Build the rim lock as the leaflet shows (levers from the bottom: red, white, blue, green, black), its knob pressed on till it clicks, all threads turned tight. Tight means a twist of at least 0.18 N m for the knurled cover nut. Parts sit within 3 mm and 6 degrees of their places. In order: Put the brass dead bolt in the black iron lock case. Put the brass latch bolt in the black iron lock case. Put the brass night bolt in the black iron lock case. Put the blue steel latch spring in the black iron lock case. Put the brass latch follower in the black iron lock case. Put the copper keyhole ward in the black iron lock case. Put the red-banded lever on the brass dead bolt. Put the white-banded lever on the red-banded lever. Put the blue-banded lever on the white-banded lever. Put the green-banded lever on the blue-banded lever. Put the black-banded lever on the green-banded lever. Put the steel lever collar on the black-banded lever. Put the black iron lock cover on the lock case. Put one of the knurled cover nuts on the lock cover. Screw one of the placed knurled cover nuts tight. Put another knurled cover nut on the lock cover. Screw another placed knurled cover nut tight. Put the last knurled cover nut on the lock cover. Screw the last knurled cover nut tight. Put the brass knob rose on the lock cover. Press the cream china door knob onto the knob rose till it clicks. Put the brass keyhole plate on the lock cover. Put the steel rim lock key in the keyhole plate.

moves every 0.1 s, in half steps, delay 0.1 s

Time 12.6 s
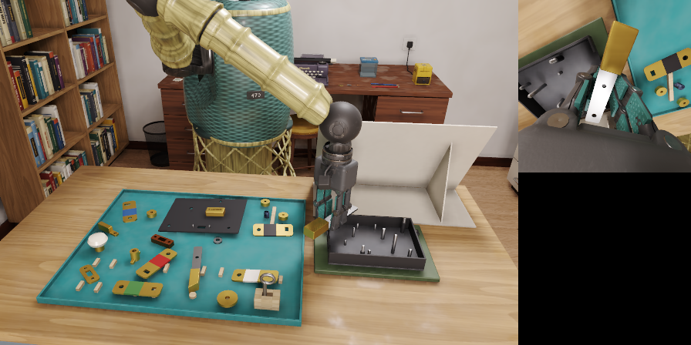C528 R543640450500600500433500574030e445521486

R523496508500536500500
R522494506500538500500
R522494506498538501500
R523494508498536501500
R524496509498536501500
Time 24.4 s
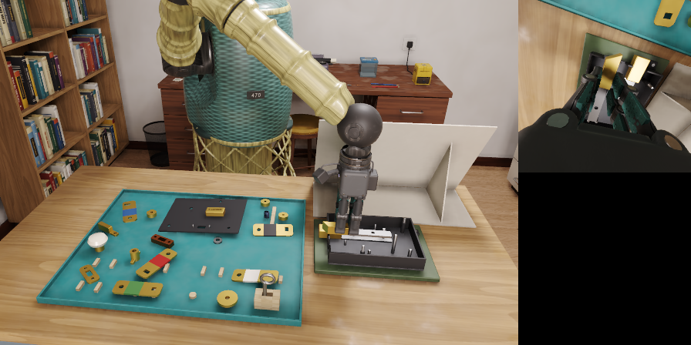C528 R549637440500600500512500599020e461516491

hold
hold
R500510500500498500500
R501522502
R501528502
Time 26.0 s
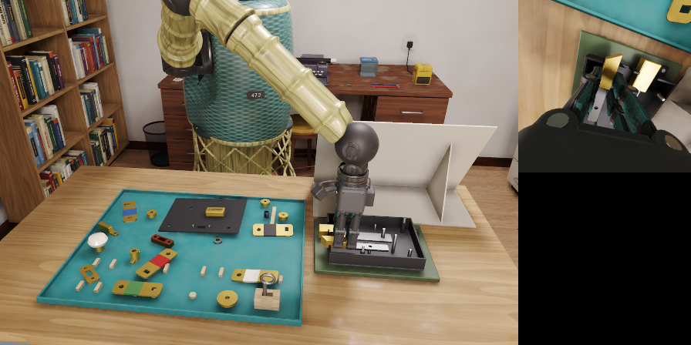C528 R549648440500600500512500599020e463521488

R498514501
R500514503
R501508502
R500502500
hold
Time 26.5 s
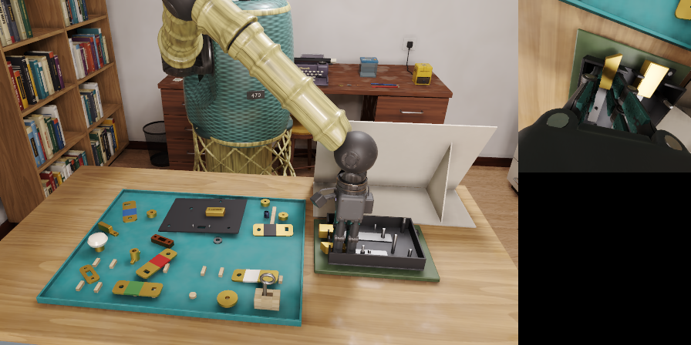C528 R549652440500600500512500599020e464523487

hold
hold
R500500500500500500510
hold
hold
hold
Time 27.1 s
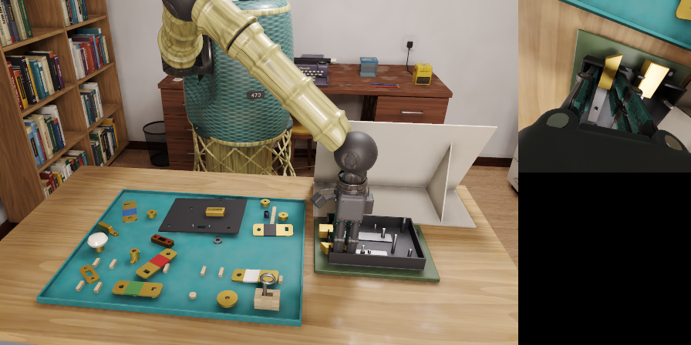C528 R549652440500600500512500599030e464524487

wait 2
R501482502
R501464502
R498454501
R496454501500498500500
R480460503500488500500
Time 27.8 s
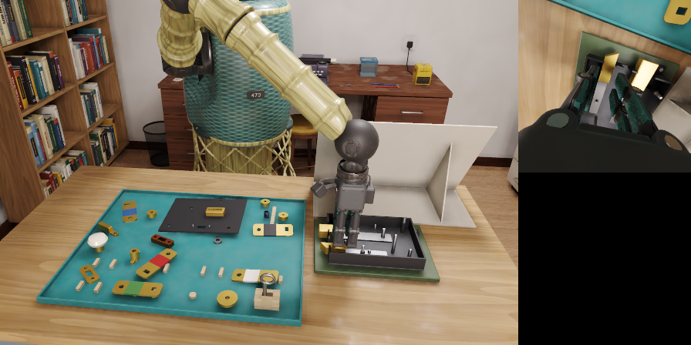C528 R549644440500600500511500599030e462520489

R460468507500478500500
R442482513500472500500
R431496515500466500500
R428502514503464500500
R428504514503464500500
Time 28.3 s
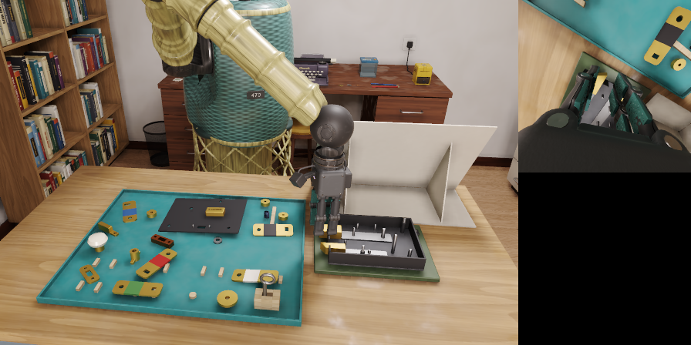C528 R535639443500600499486501599030e448514490

R428504514500464500500
R429504516500464500500
R426502515501462502500
R428502514501464502500
R428504514501464502500
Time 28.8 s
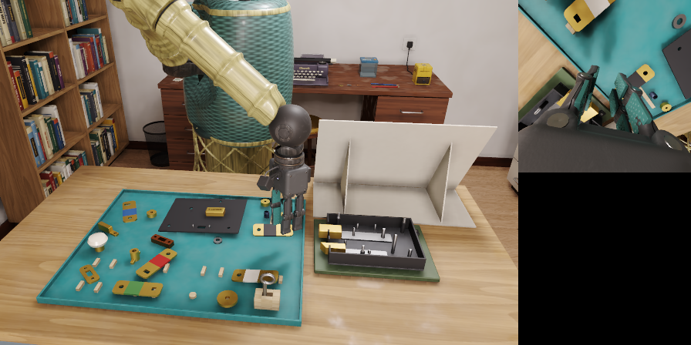C528 R515640447500600500452500588030e427514490

R429504516501464502500
R429504516500464500500
R428504514500464500500
R428502514501464502500
R429502516501464502500
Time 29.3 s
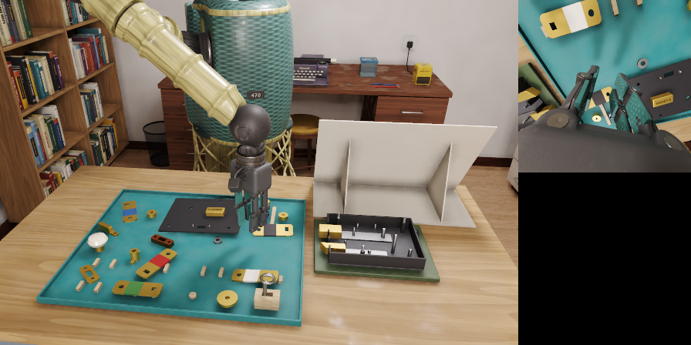C528 R494641451500600499425501566030e407515493

R429504516501464502500
R428504517501464502500
R428502514500464500500
R428502514500462500500
R429504516501464502500
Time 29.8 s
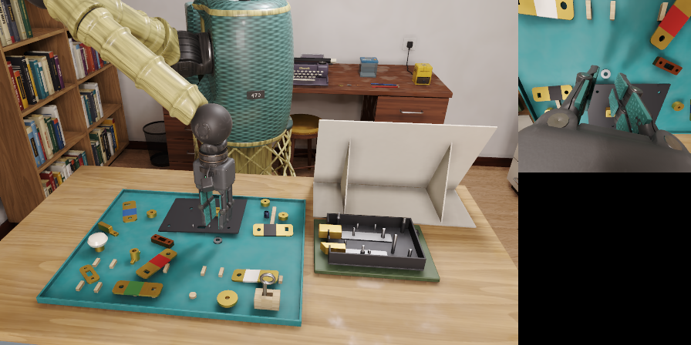C528 R474642455501600499407501536030e385518499

R429504516501464502500
R431502515501464502500
R429502516501464502500e425528537
R426504515501464502500
R428504514500464500500
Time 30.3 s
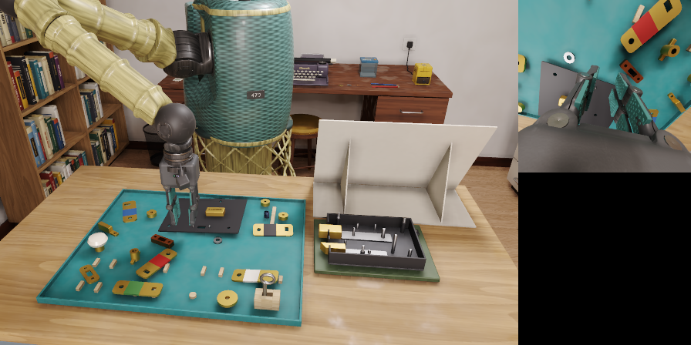C528 R454643459500600500400500501030e364525508

R429504516500462500500
R429502516501464502500
R429502516501464502500
R431504515501464502500
R429504516501464502500
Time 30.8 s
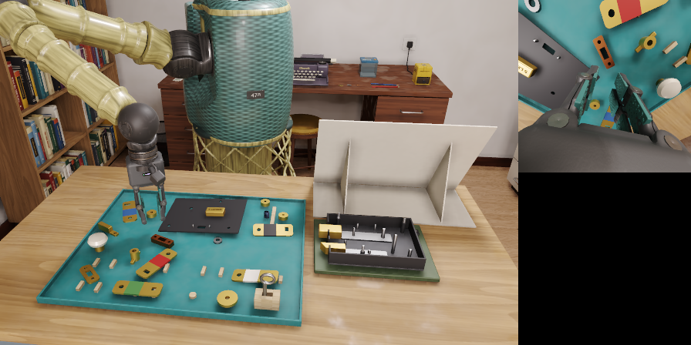C528 R433644463500600500406500465030e345533522

R429504516501464502500
R429504516500464500500
R429506516500464500500
R431512515501464502500
R434518512500464503500
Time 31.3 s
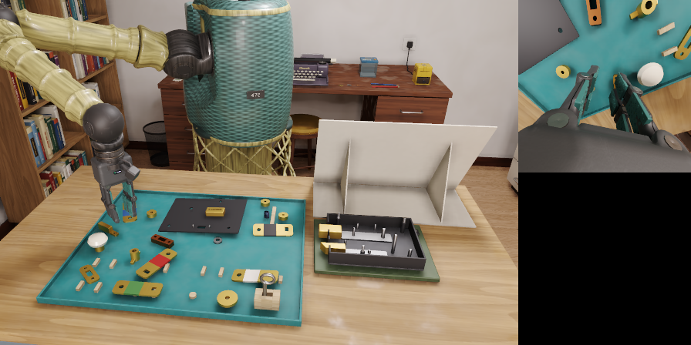C528 R413646467501600500424501435030e327547539

R447518510500464503500
R462514509501466502500e474548535
R479506506501480502500e488532517
hold
hold
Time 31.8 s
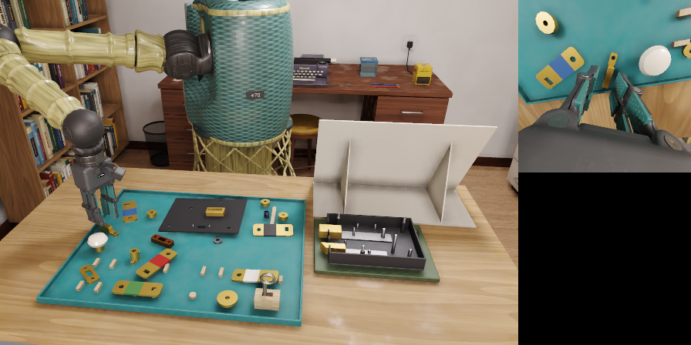C528 R402649469501600500444500417030e318562550

hold
hold
R498510497500496500494
R495518494497494500500
R496520495
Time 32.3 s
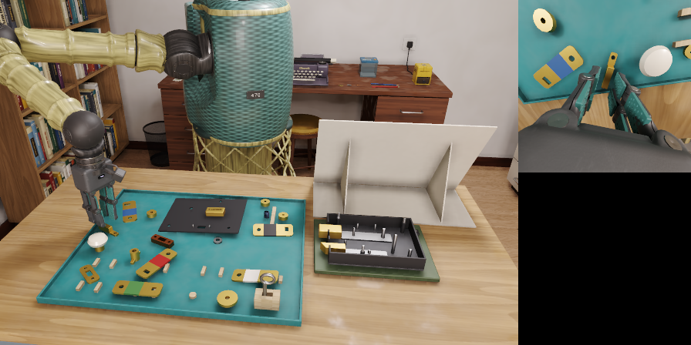C528 R402651468500600500446500416024e319561549

R498520501
R501512502
hold
hold
R500498500500500500476
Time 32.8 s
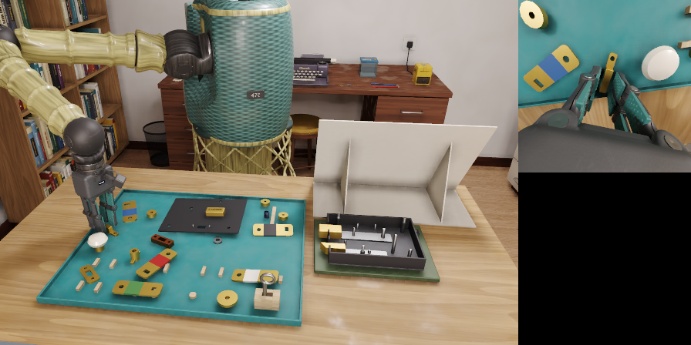C528 R401654468500600499446499416024e319562549

hold
hold
hold
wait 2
R501480502
R506460501
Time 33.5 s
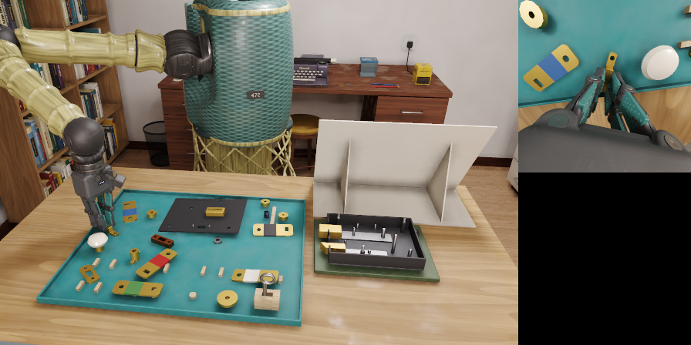C528 R401654468500600499446499416012e319562549

R526444498500498500500
R551442491501496502500
R580460487501492502500
R602482486500490500500
R610496487500490500500
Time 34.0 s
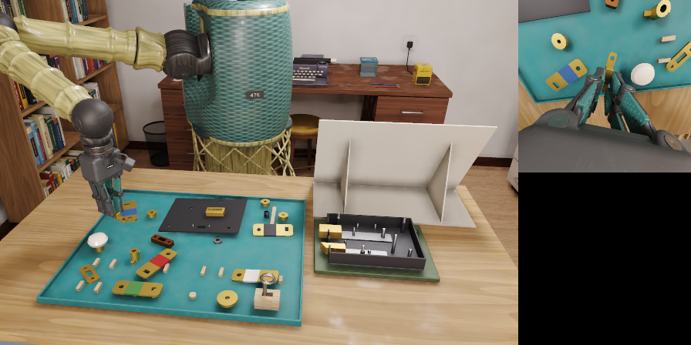C528 R411642466500600499449499414012e325549541

R610498487500492497500
R608498484500492497500
R605500483500490497500
R608500484499490498500
R609498485498492497500
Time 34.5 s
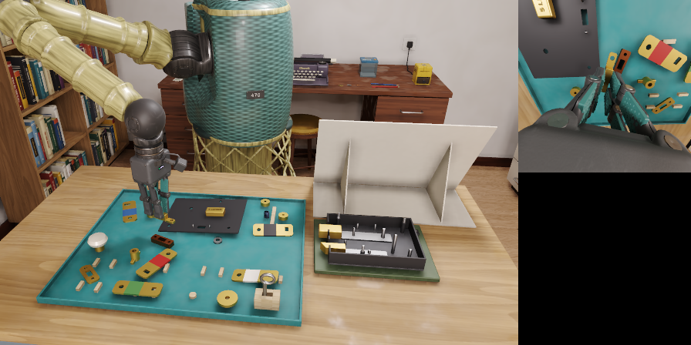C528 R441642462499600500457500410012e350531518

R609496485499490498500
R606498485499490498500
R607500482500492497500
R608500484500492497500
R606498485499490498500
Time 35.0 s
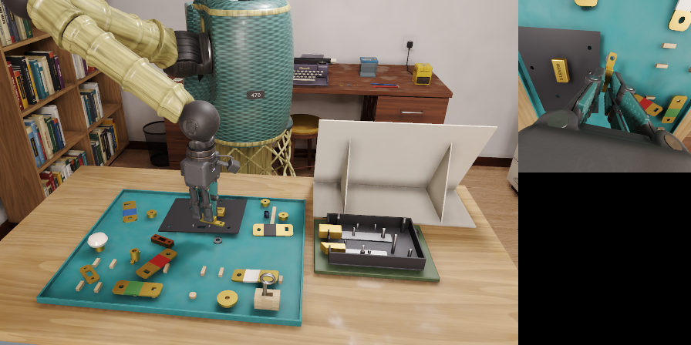C528 R471642458499600500465500406012e376524500

R606498485499490498500
R607498482499492498500
R607498482499492498500
R607498482499490498500
R605498483499490498500
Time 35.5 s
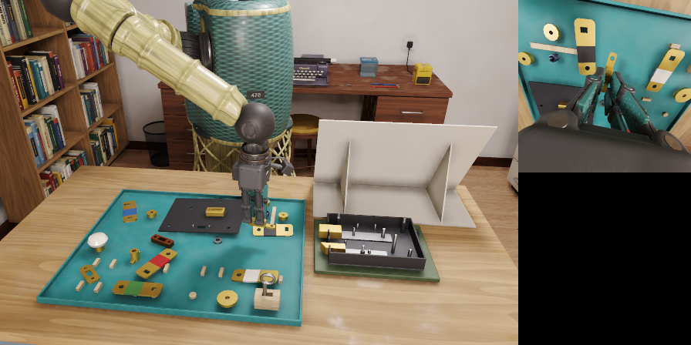C528 R501641454500600500473500404012e403524488

R606498485499490498500
R605500483499492498500
R602498483499492498500
R594498485500490500500
R572498489499490498500
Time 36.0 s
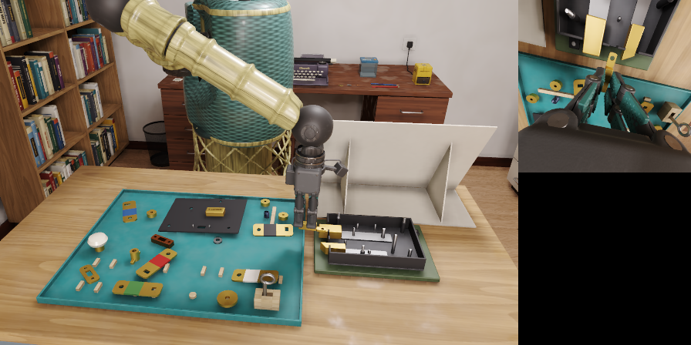C528 R531641450500600500482500402012e429529482

R547500492499492498500
R521498494
hold
hold
hold
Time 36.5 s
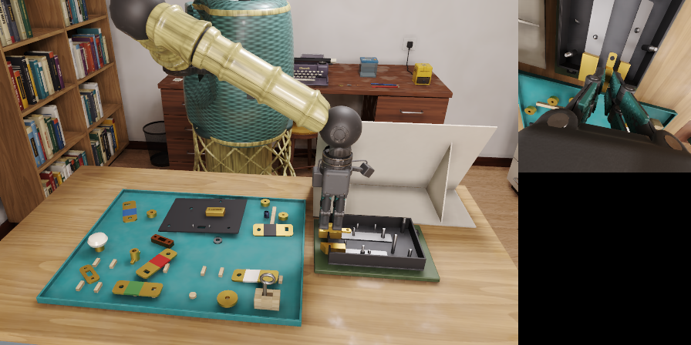C528 R542641448500600500488500401012e438532480

hold
hold
R498502501
R497506502499500498500
R500510503
R501512502
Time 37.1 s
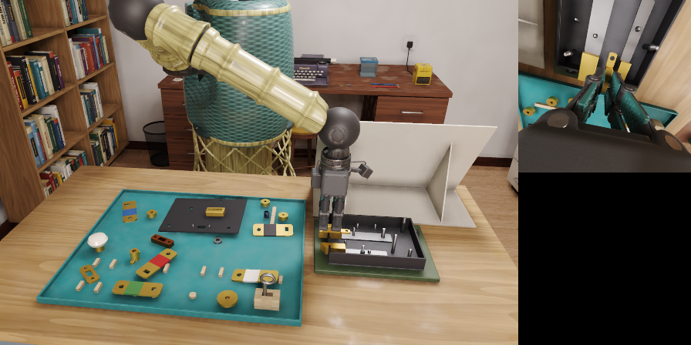C528 R542642449501600500488500401012e438532480

R501514502
R500510500
R500504500
hold
hold
R500508500
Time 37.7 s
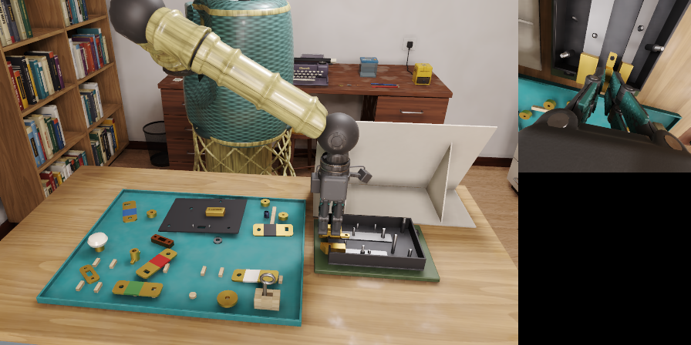C528 R542645449501600500488500401012e438533479

R500518500
R500520500
R500516500
R501514502
R501514502
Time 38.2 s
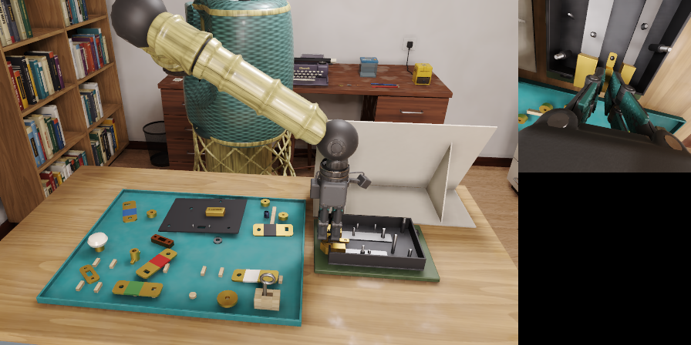C528 R542649449501600500488500401012e439535479

R500510500
hold
hold
R501500502500500500510
hold
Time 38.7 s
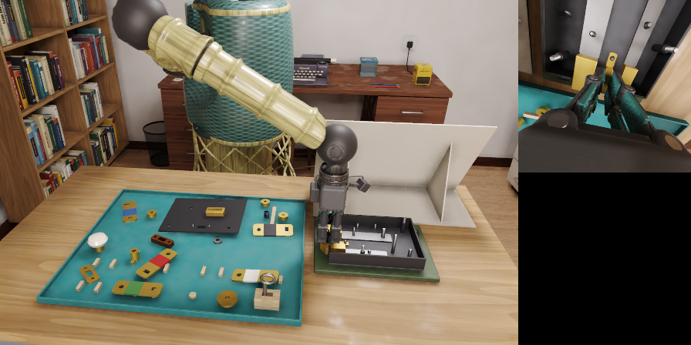C528 R542651449501600500488500401012e439537478

hold
hold
hold
R500500500500500500493
hold
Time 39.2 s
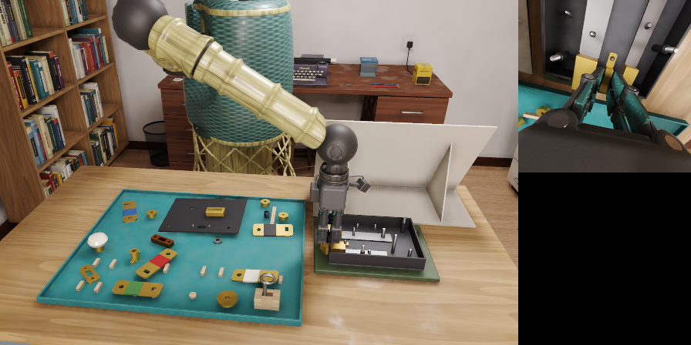C528 R542651449501600500488500401020e440536478

hold
hold
R500486500
R501472502
R500462503
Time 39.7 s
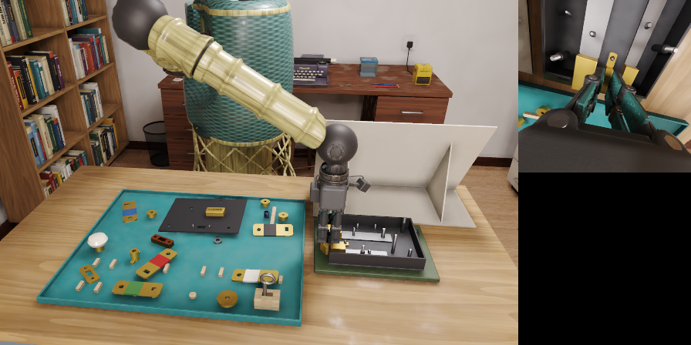C528 R542650449501600500488500401014e439536478

R492462506500502500514
R467472520501510502500
R442484536501520502500
R425500549500526500500
R416512558500528500500
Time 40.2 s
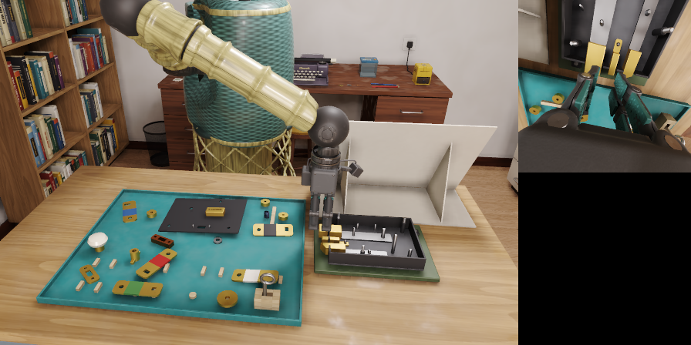C528 R535642453500600500480500402028e432529481

R418520567501528502500
R423520573501528502500
R433516573500526500500
R441516572501526502500e467468522
R456514558503528500500e483474518
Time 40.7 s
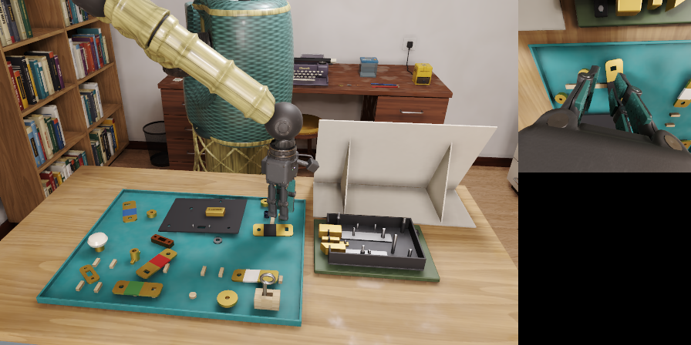C528 R513647471501600499455499411028e415520487

R473508538501526502500e490482513
R486504518501516502500e496492505
R496500505
hold
hold
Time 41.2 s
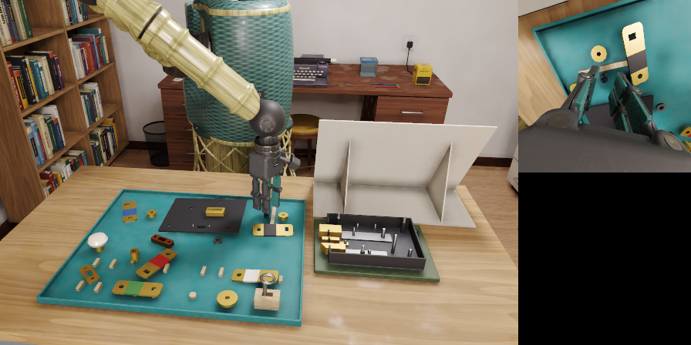C528 R506649480500600500440500420028e413516491

R501514502500500500491
R502528503
R501528502503498500500
R500522500
R500512500500500500500
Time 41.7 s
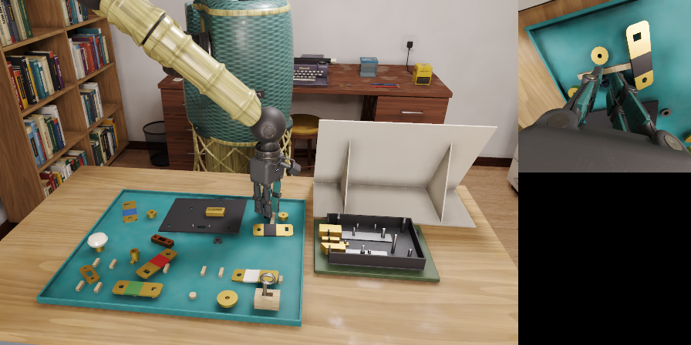C528 R506654481500600501440501420019e414518489

hold
hold
R500498500500500500481
hold
hold
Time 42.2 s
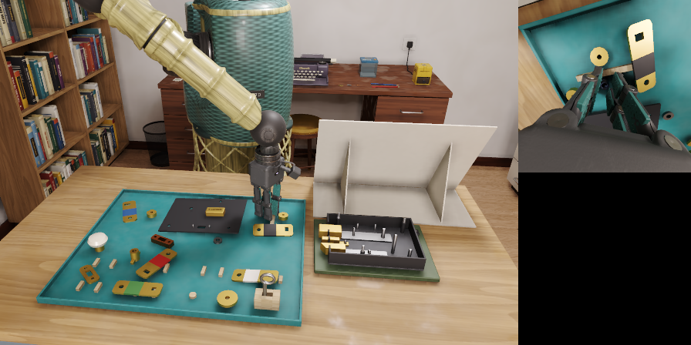C528 R506655481500600501440501420014e415519488

R501500502
hold
hold
hold
R500482500
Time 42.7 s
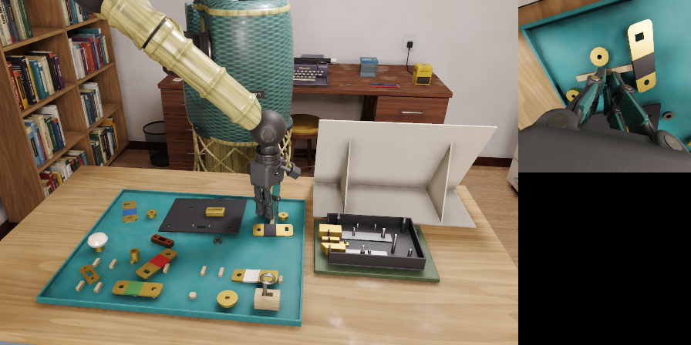C528 R506655481500600501440501420009e415519488

R504462495500502500500
R521454474500512500500
R541458449500522500500
R560472430498528501500
R571482424498530501500
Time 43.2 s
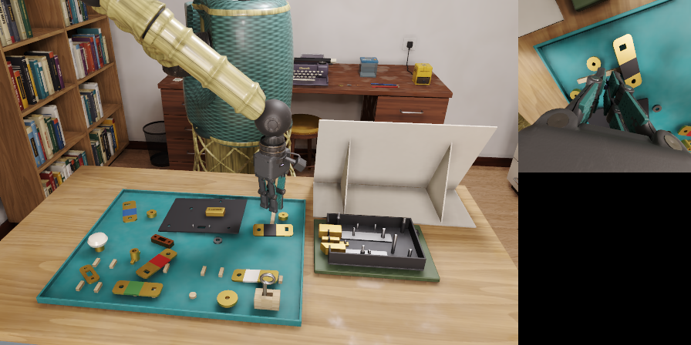C528 R510646475500600501433501426009e416516490

R577484432500530500500
R584486442499530498500
R591486449497530500500
R596486455497530500500
R597486457497530500500
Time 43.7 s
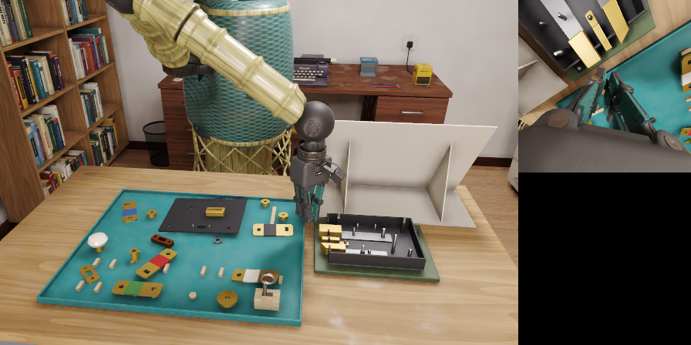C528 R532642457500600501415500448009e435520486

R596486458497530500500
R596486458497530500500
R597486459497530500500
R597490459499530498500
R597492459499532498500e596530511
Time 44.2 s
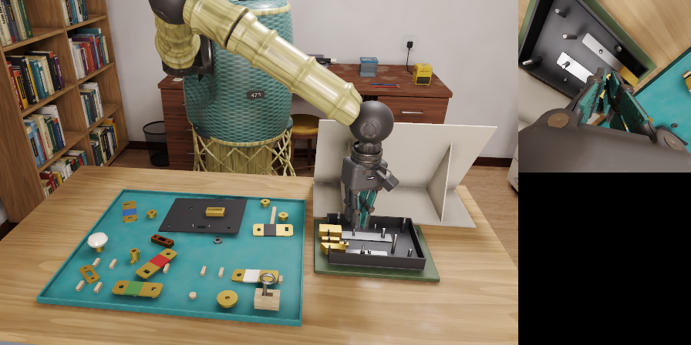C528 R559638445499600501403500475009e460526485

R593496460497532500500e595534513
R585498463496530501500e585540513
R565502473497530500500e567532512
R543500480497528500500
R520500490497516500500
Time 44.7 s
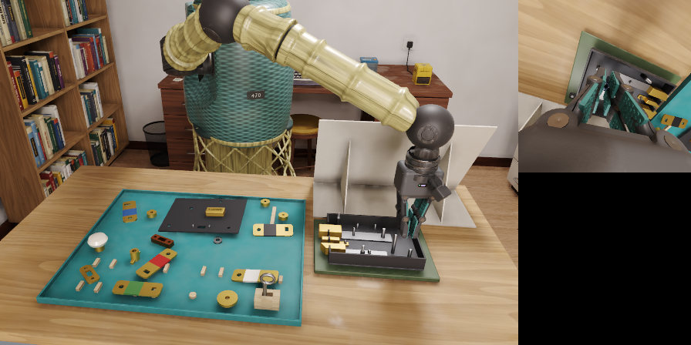C528 R583636435499600501400499505009e484536488

R505500496499506498500
R500500500
hold
hold
R501510504
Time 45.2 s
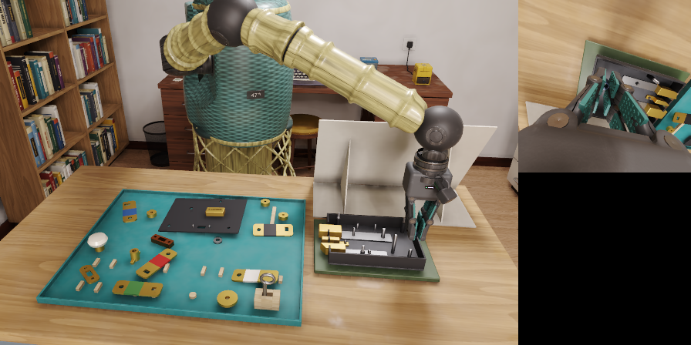C528 R586637434500600500401500512009e487537489

R501522504499500498500
R500532503
R500534503
R501530502
R500522500
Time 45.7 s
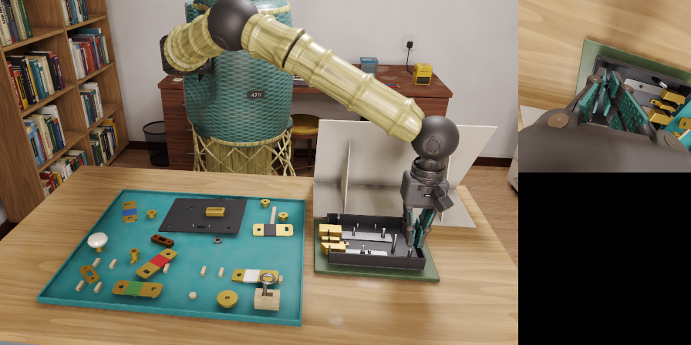C528 R586643435501600500401501512009e487540488

R500522500
R500526503
R501528502
R500526500
R500514500
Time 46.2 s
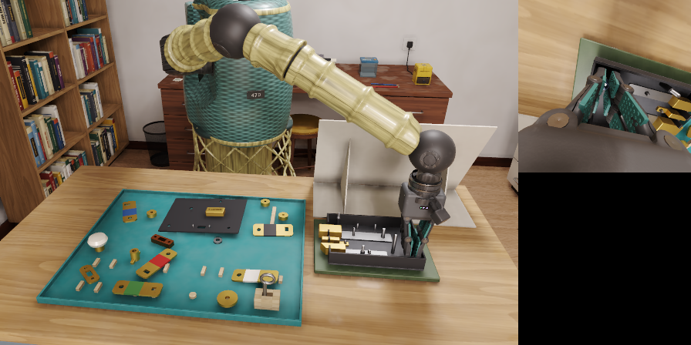C528 R586650435501600500401501512009e488544487

hold
hold
R500500500500500500510
R500500500500500500508
hold
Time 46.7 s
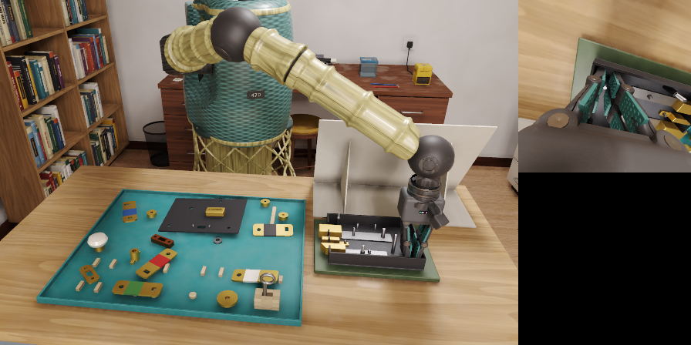C528 R586652435501600500401501512014e489545487

hold
hold
hold
R503478500
R503452500
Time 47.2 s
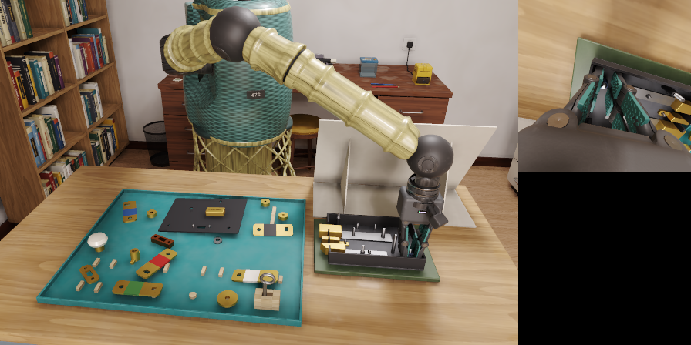C528 R585651435501600500401501512017e488545487

R498424501
R488414501500500500513e482446513
R453438501
R415474504
R395498504500502500500
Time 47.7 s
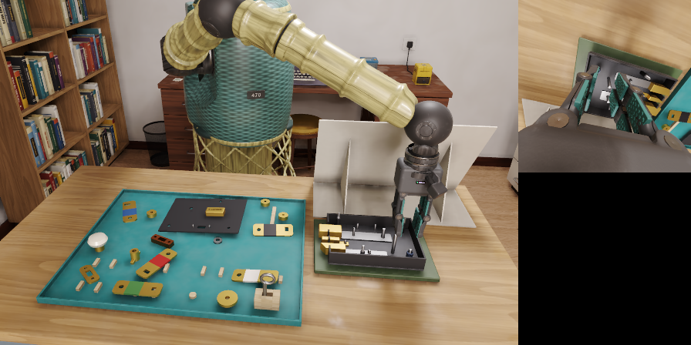C528 R579634435501600499401501512030e482533489

R392506503
R394510505501502502500
R394510505
R392510503503502500500e417474500
R392510503
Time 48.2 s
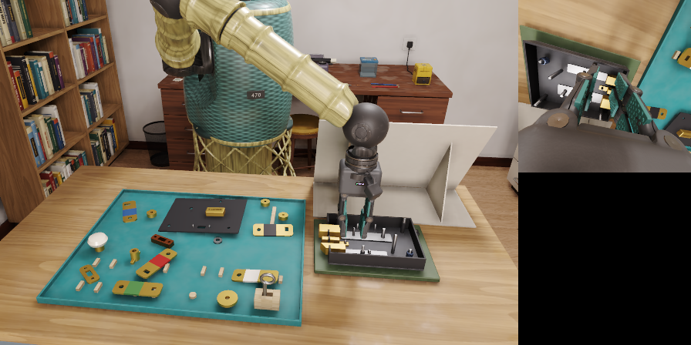C528 R549636436501600499401501514030e457522486

R395510504501502502500
R395510504
R395510504501502502500
R392510503
R392508503
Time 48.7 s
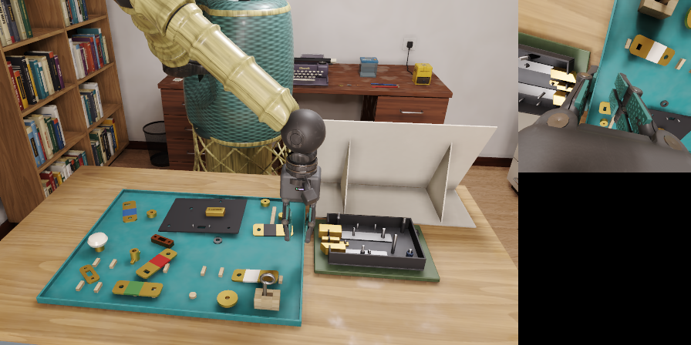C528 R519639437501600499401501516030e434517488

R394510505501502502500
R394510505e423490518
R395510504500502500500e423490521
R394510505
R394510505501502502500
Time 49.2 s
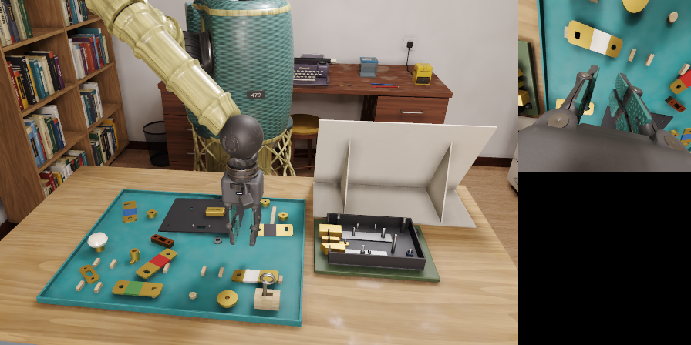C528 R490642438501600499401501517030e410514492

R395510504
R397510503501502502500
R396510505
R395508504
R394508505501502502500
